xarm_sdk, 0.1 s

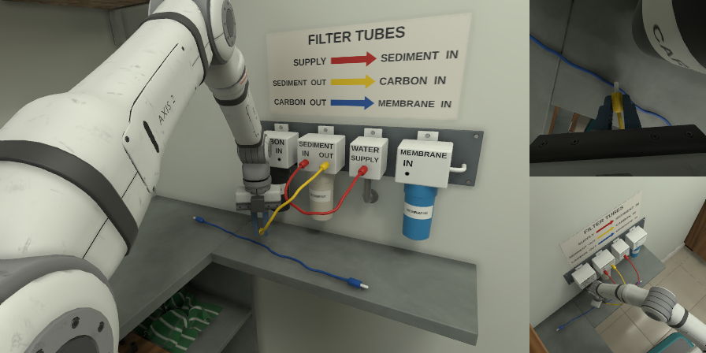R 638 278 51, 2 1 -100, 57 -82 0, 14. Camera 59 -200 483, 74 58 -35, 60 -80 -6
arm.set_servo_cartesian([638.1, 278.5, 51.2, -180.0, -1.1, 34.6])
arm.set_gripper_position(110)

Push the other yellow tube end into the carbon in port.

arm.set_servo_cartesian([628.9, 272.9, 96.8, -180.4, -6.2, 29.1])
arm.set_gripper_position(0)
